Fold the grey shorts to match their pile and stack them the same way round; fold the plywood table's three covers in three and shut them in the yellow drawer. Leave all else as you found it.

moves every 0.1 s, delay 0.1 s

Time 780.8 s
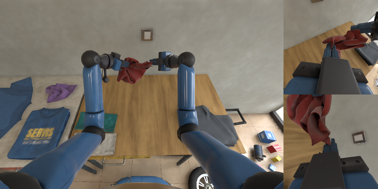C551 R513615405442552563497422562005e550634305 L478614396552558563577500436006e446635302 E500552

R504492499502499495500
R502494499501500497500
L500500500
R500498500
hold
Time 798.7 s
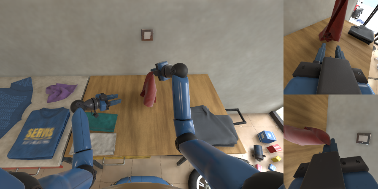C551 R515631401456559568474419553005e548641295 L463661370578537550554500416035e439653265 E500552

R498499479499496499500 L507513489498502502500
R498500478499495499500 L507513489498502502500
R497500477498494499500 L507512489499502502500
R498500477498494499500 L507512489499502502500
R498500478498494498500 L507512489499501502500
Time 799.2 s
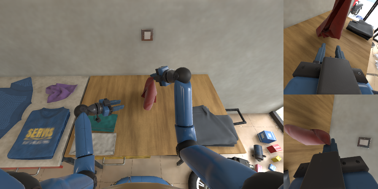C551 R514631389452561563468421553005e548644289 L467668364578541547551500414035e441654259 E500552

R497499478498494498500 L506511490499501502500
R497499478498494499500 L506510490499502502500
R497500480498494499500 L505509491
R498500482498495499500 L505508492499501501500
R498500483499495499500 L505508493499501501500
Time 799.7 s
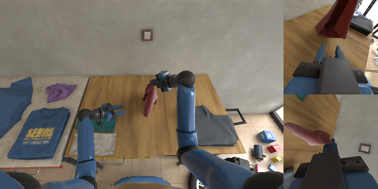C551 R513631377447565555460424551005e549646285 L471674358578545544549500413035e443655255 E500552

R499500486499496499500 L503507495499501501500
R499500489499497499500 L502505496499501501500
R499500492499497499500 L502503497
R499500495 L502502498
hold
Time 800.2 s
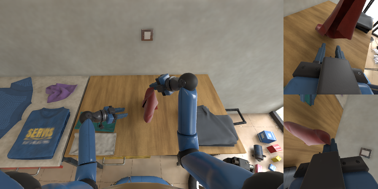C551 R512631370444567549455426550005e549647283 L473678355578547542548500412035e443655253 E500552

L500500499
hold
hold
hold
hold
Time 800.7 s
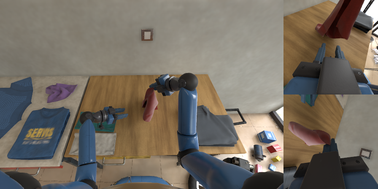C551 R512631369444567549455426550005e549647283 L473678355578547542548500412035e443655252 E500552

hold
hold
hold
hold
hold
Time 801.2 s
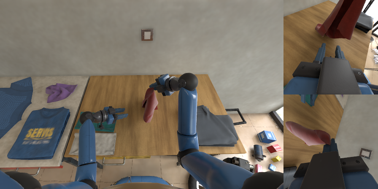C551 R512631369444567549455426550005e549647283 L473678355578547542548500412035e443655252 E500552

hold
hold
hold
hold
hold
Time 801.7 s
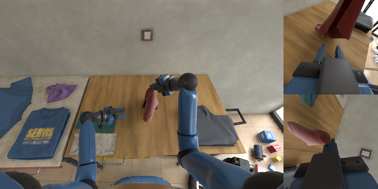C551 R512631369444567549455426550005e549647283 L473678355578547542548500412035e443655252 E500552

hold
hold
hold
hold
hold
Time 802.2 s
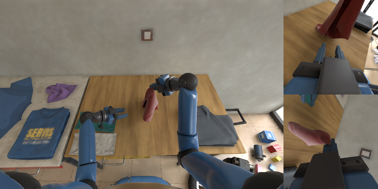C551 R512631369444567549455426550005e549647283 L473678355578547542548500412035e443655252 E500552

hold
hold
hold
hold
hold
